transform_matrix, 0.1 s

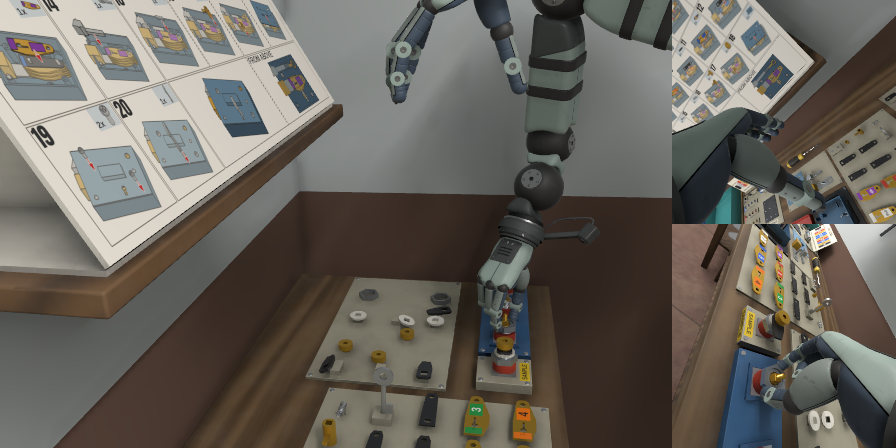R 392 -273 847, 0 0 -100, 66 75 0, 14, tips 13 21 104, 13 58 105, 5 37 59, -8 33 53. L 487 21 1233, 0 0 -100, -100 0 0, 81, tips 13 10 103, 18 -89 104, 3 -89 105, -11 -90 102. Base. Camera 537 585 1320, 10 -93 -34, -99 -9 -6
right matrix: -0.752 0.659 0.000 0.392 0.659 0.752 0.000 -0.273 0.000 -0.001 -1.000 0.847; gripper: 0.014; thumb: 0.013 0.021 0.104; index: 0.013 0.058 0.105; middle: 0.005 0.037 0.059; ring: -0.008 0.033 0.053
left matrix: 0.000 -1.000 -0.002 0.487 -1.000 0.000 0.002 0.021 -0.002 0.002 -1.000 1.233; gripper: 0.081; thumb: 0.013 0.010 0.103; index: 0.018 -0.089 0.104; middle: 0.003 -0.089 0.105; ring: -0.011 -0.090 0.102
base: 0.000 0.000 0.000

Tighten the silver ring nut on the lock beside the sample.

right matrix: -0.619 0.785 -0.001 0.393 0.785 0.619 0.001 -0.273 0.001 -0.001 -1.000 0.846; gripper: 0.000; thumb: 0.014 0.038 0.099; index: 0.015 0.042 0.100; middle: 0.005 0.037 0.057; ring: -0.008 0.034 0.051
left matrix: 0.000 -1.000 -0.003 0.487 -1.000 0.000 0.002 0.021 -0.002 0.003 -1.000 1.233
